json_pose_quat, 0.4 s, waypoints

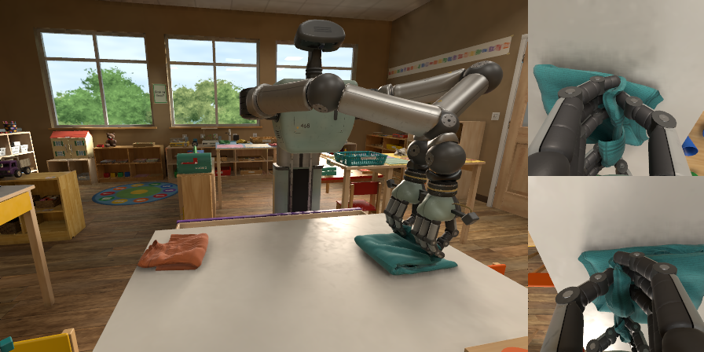R 554 162 837, 0 7 -100, 1 -100 -7, 3, tips 0 -7 142, 23 6 144, 0 14 146, -23 8 145. L 428 158 835, -1 -16 -99, 0 99 -16, 4, tips 0 8 142, 23 -4 144, 0 -14 148, -23 -6 145. Base. Camera 1063 -377 1167, -96 17 -23, 18 98 0
{"right": {"position": [0.554, 0.162, 0.837], "rotation": [0.036, -0.999, -0.004, 0.001], "gripper": 0.003, "thumb": [0.000, -0.007, 0.142], "index": [0.023, 0.006, 0.144], "middle": [0.000, 0.014, 0.146], "ring": [-0.023, 0.008, 0.145]}, "left": {"position": [0.428, 0.158, 0.835], "rotation": [0.006, 0.001, -0.997, 0.078], "gripper": 0.004, "thumb": [0.000, 0.008, 0.142], "index": [0.023, -0.004, 0.144], "middle": [0.000, -0.014, 0.148], "ring": [-0.023, -0.006, 0.145]}, "base": [0.000, 0.000, 0.000]}

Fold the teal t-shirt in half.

{"right": {"position": [0.555, 0.164, 0.821], "rotation": [0.039, -0.999, -0.004, -0.002], "gripper": 0.000, "thumb": [0.000, 0.000, 0.139], "index": [0.023, 0.005, 0.144], "middle": [0.000, 0.005, 0.143], "ring": [-0.023, 0.005, 0.144]}, "left": {"position": [0.427, 0.161, 0.820], "rotation": [0.006, 0.001, -0.997, 0.083], "gripper": 0.000, "thumb": [0.000, -0.001, 0.139], "index": [0.023, -0.002, 0.143], "middle": [0.000, -0.003, 0.143], "ring": [-0.023, -0.002, 0.143]}}
